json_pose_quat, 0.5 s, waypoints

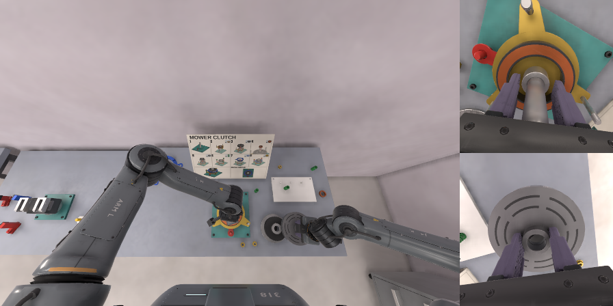R 174 -313 130, 0 0 -100, -99 13 0, 39. L 240 -2 82, 0 0 -100, 96 26 0, 47. Base. Head 0 67. Camera 218 0 900, 39 0 -92, 0 -100 0
{"right": {"position": [0.174, -0.313, 0.130], "rotation": [0.000, 0.661, -0.750, 0.001], "gripper": 0.039}, "left": {"position": [0.240, -0.002, 0.082], "rotation": [0.001, 0.606, 0.795, -0.002], "gripper": 0.047}, "base": [0.000, 0.000, 0.000], "head": [-0.001, 1.169]}

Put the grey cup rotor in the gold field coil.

{"right": {"position": [0.200, -0.193, 0.172], "rotation": [0.000, 0.663, -0.749, -0.002], "gripper": 0.029}, "left": {"position": [0.242, 0.073, 0.130], "rotation": [-0.018, 0.830, 0.556, 0.032], "gripper": 0.055}}
